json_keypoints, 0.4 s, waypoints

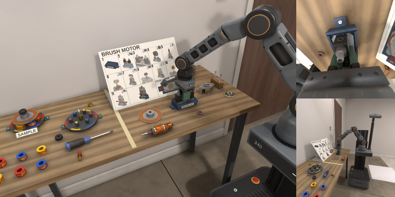R 302 -411 50, -1 1 -100, 1 -100 -1, 20. Base. Camera 777 345 634, -29 -78 -56, -92 39 -6
{"arm": {"points": [304.0, -412.9, 169.9, 302.1, -391.2, 50.2, 302.5, -431.5, 49.7]}, "base": [0.0, 0.0, 0.000]}

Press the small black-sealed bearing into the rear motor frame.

{"arm": {"points": [303.8, -412.2, 170.3, 302.1, -383.2, 50.6, 302.4, -438.6, 50.0]}}
